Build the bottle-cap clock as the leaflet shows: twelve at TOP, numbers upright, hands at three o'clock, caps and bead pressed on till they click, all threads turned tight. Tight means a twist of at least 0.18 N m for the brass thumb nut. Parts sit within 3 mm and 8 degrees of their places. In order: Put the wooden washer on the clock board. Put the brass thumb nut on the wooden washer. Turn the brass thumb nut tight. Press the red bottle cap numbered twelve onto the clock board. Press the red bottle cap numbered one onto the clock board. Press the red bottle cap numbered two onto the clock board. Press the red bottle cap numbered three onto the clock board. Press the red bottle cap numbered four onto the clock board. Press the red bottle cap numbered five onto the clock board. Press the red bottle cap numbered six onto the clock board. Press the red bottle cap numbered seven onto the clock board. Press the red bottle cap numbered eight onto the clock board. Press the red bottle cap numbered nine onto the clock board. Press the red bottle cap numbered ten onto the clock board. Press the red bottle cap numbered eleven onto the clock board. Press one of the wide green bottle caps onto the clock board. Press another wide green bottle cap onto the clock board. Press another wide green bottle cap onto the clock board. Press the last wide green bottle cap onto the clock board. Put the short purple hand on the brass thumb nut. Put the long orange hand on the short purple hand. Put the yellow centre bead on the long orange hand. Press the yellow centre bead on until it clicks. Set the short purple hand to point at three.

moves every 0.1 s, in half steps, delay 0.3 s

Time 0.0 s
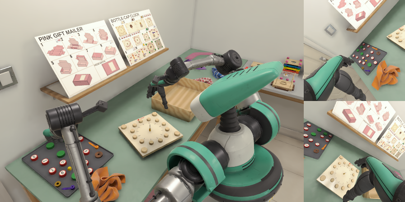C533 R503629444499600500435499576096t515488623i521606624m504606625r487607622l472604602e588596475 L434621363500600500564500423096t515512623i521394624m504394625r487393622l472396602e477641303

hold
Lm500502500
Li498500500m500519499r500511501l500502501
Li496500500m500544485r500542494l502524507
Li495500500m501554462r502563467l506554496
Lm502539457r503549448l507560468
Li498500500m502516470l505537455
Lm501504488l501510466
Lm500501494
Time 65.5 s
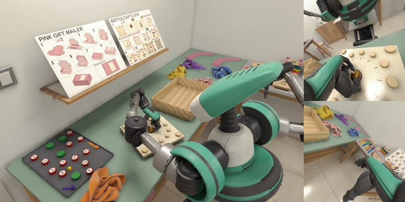C533 R664656510499600500517500599096t515488623i521606624m504606625r487607622l472604602e686657423 L495697470494598480406501534012t518472607i518436608m506455563r490458556l478458551e481645411

L500498500500488500500t500503500i499498499
L500500500500476500500t500503500i500498499
L498500499500460500500i500497500m500500501e467496470
L496498499500440500500t499501499i500498500m500501505r500501502l500500503
L496498499500420500500t498500499m500500506r500501506l501502505
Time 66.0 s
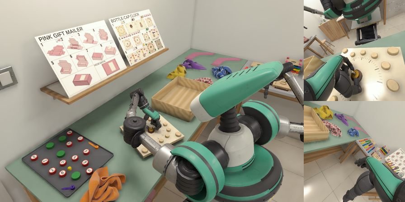C533 R664656510499600500517500599096t515488623i521606624m504606625r487607622l472604602e686657423 L495697470495598480403500523016t519475607i517433608m506455563r490459556l478458551e479645409

L496498499500404500500m500500506r500501505l500501503e435494407
L497498497500394500500m500500506l501502505
L497498495501390498500m500501505r500500502l501502503e448476391
L497498495501394498500r500500502l501501503
L497498495502402501500r500500502e477452421
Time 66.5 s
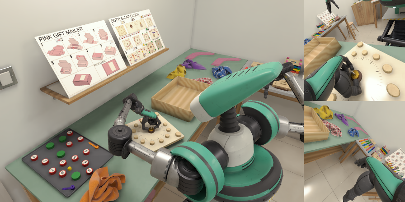C533 R664656510499600500517500599096t515488623i521606624m504606625r487607622l472604602e686658423 L494697470507598480409499459018t517476606i517431608m506456570r490460561l478460555e467644395

L497500495501408502500r500500502
L497500495500418500500r500500502l500500501e504430466
L499498496500426500500
L499500496499430502500e509452492
L501500496499430502500
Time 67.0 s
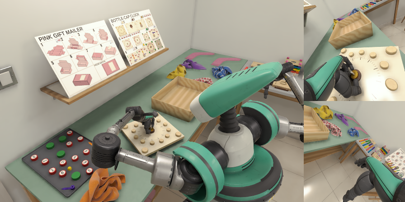C533 R664656510499600500517500599096t515488623i521606624m504606625r487607622l472604602e686658423 L494697470520598494476499403017t517476606i517431608m506457574r490460565l479461559e458634372

L501500498499428502500
L501500498499426502500
L500498500499414502500
L498498499499400504500
L500498500499392504500e542486593
